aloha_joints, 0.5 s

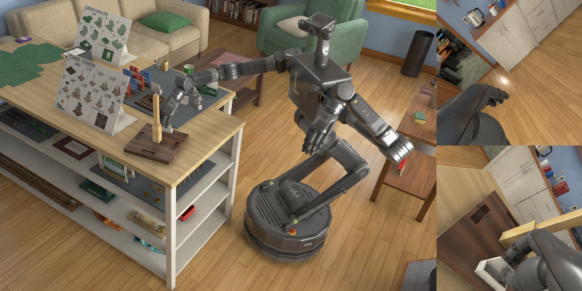R joints 79 19 -62 51 69 -53 -35, 727 -132 72, 28 -14 -95, 59 80 6, 0, tips 15 40 124, 23 54 125, 6 54 124, -10 43 56, -22 42 51. L joints 112 101 -59 135 88 -108 57, 277 429 293, 0 0 -100, -86 -50 0, 96, tips 15 12 123, 21 -106 124, 4 -106 125, -13 -107 122, -28 -104 102. Torso joints 234. Base. Camera 1064 1453 1183, -29 -74 -60, -95 31 7
[1.952, 1.759, -1.024, 2.352, 1.533, -1.886, 1.003, 1.00, 0.015, 0.012, 0.123, 0.021, -0.106, 0.124, 0.004, -0.106, 0.125, -0.013, -0.107, 0.122, -0.028, -0.104, 0.102, 1.373, 0.335, -1.076, 0.882, 1.208, -0.924, -0.612, 0.00, 0.015, 0.040, 0.124, 0.023, 0.054, 0.125, 0.006, 0.054, 0.124, -0.010, 0.043, 0.056, -0.022, 0.042, 0.051, 0.234, 0.000, 0.000, 0.000]

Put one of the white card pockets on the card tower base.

[1.952, 1.759, -1.025, 2.352, 1.533, -1.886, 1.003, 1.00, 0.015, 0.012, 0.123, 0.021, -0.106, 0.124, 0.004, -0.106, 0.125, -0.013, -0.107, 0.122, -0.028, -0.104, 0.102, 1.372, 0.336, -1.076, 0.884, 1.207, -0.922, -0.610, 0.05, 0.015, 0.037, 0.124, 0.024, 0.057, 0.125, 0.006, 0.057, 0.125, -0.010, 0.043, 0.056, -0.022, 0.042, 0.051, 0.234, 0.000, 0.000, 0.000]
